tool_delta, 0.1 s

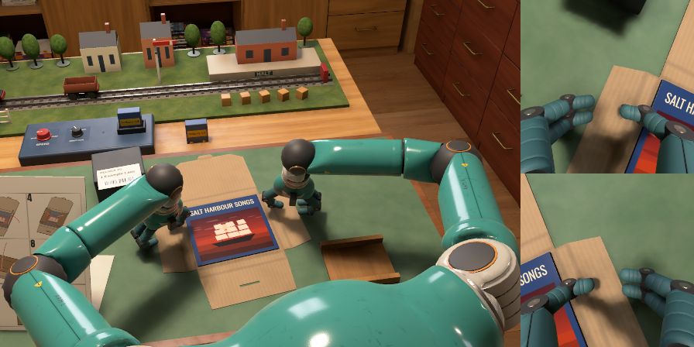R 69 912 950, -3 94 35, 100 6 -8, 33, tips 0 -25 130, 12 24 130, -12 26 132. L -224 913 867, -17 94 31, 79 -6 61, 32, tips 0 24 130, 12 -24 131, -12 -26 132. Base. Camera 920, 0 65 76, 100 0 0

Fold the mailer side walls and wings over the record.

R498497501501500500499i500499500m500498501 L499503500499500500500t500500500i500500500m500500502
